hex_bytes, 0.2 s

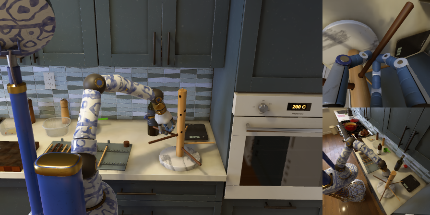R 47 756 1490, 26 91 32, 56 -41 72, 6, tips 0 -17 147, 4 5 145, -8 5 144. Base. Camera 906, 1 38 92, 100 -1 0

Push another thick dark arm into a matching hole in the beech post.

7DC8918426E570F9F0FFF800800800800800800800800800800802803
